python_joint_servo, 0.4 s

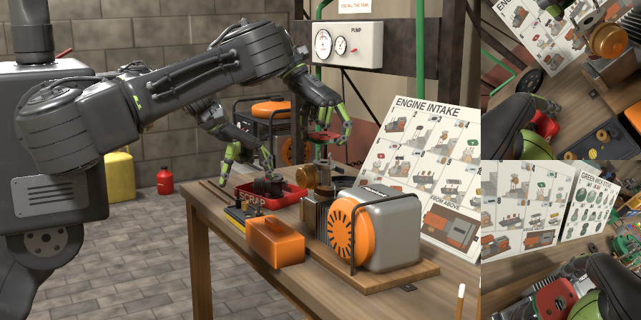R joints 106 -7 -100 57 -104 104 -68, 570 19 222, 0 0 -100, 60 -80 0, 66, tips 16 6 124, 24 87 125, 6 86 125, -10 43 56, -22 42 51. L joints 87 49 -92 129 48 -83 84, 445 152 115, 2 0 -100, -100 -3 -2, 96, tips 15 12 123, 23 -106 124, 7 -107 125, -10 -40 66, -21 -39 60. Torso joints 427. Base. Camera 6 -954 474, 35 90 -26, 93 -37 -4
right.servo_j([1.850, -0.122, -1.745, 0.998, -1.818, 1.819, -1.187])
right.gripper.move(0.066)
right.move_thumb(0.016, 0.006, 0.124)
right.move_index(0.024, 0.087, 0.125)
right.move_middle(0.006, 0.086, 0.125)
right.move_ring(-0.010, 0.043, 0.056)
right.move_little(-0.022, 0.042, 0.051)
left.servo_j([1.512, 0.856, -1.601, 2.246, 0.833, -1.451, 1.472])
left.gripper.move(0.096)
left.move_thumb(0.015, 0.012, 0.123)
left.move_index(0.023, -0.106, 0.124)
left.move_middle(0.007, -0.107, 0.125)
left.move_ring(-0.010, -0.040, 0.066)
left.move_little(-0.021, -0.039, 0.060)
torso.move(0.427)
base.move(0.000, 0.000, 0.000)

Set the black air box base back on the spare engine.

right.servo_j([1.822, -0.123, -1.745, 1.008, -1.840, 1.809, -1.167])
right.gripper.move(0.051)
right.move_thumb(0.017, 0.018, 0.124)
right.move_index(0.023, 0.080, 0.125)
right.move_middle(0.006, 0.081, 0.125)
right.move_ring(-0.010, 0.042, 0.057)
right.move_little(-0.022, 0.041, 0.052)
left.servo_j([1.473, 0.857, -1.627, 2.243, 0.775, -1.428, 1.490])
left.move_thumb(0.015, 0.012, 0.124)
left.move_middle(0.007, -0.106, 0.125)
left.move_ring(-0.010, -0.041, 0.066)
torso.move(0.428)
